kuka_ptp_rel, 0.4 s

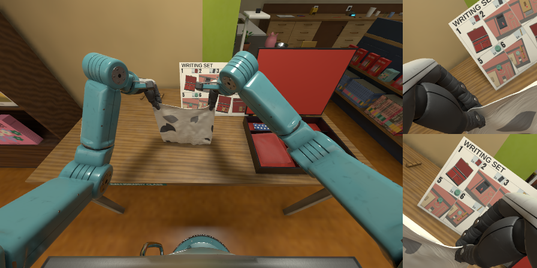R joints 67 13 -46 98 27 -95 55, 577 -38 1040, 7 17 -98, 100 -1 7, 0, tips 14 39 125, 21 51 126, 4 50 126. L joints 52 13 -15 105 22 -102 26, 579 171 1042, 7 -17 -98, -100 1 -7, 0, tips 15 -39 125, 22 -51 126, 4 -48 126. Torso joints 310. Base. Head 0 49. Camera 145 0 1363, 66 0 -75, 0 -100 0

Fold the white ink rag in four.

R: PTP_REL {A1 4.61, A2 -0.30, A3 -0.48, A4 -3.73, A5 3.40, A6 -0.08, A7 -0.31}
R: GRIP(0.3)
L: PTP_REL {A1 4.97, A2 0.48, A3 -1.15, A4 -3.71, A5 2.06, A6 -1.05, A7 0.84}
SET_torso({t1 0.8})
